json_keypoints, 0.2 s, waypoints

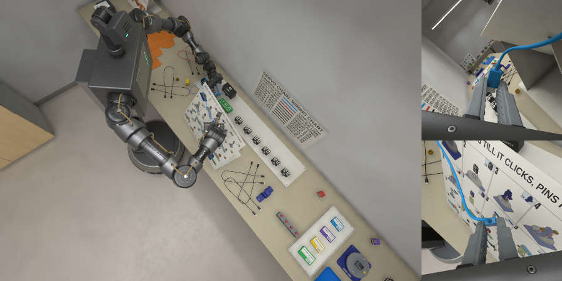R 505 -132 1090, 0 59 -81, 100 -2 -1, 15. L 546 114 1036, 35 -94 -1, -49 -18 -85, 15. Base. Camera 433 -650 2284, 5 33 -94, 100 3 6
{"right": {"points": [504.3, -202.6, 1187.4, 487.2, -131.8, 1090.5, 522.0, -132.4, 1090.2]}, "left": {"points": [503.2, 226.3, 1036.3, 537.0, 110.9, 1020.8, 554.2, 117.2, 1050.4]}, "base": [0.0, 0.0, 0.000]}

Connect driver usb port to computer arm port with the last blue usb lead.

{"right": {"points": [495.1, -200.4, 1190.2, 485.9, -129.3, 1093.3, 505.9, -129.5, 1093.4]}, "left": {"points": [494.6, 229.8, 1039.5, 532.6, 116.0, 1029.9, 542.4, 119.6, 1046.9]}, "base": [1.7, 0.0, 0.019]}
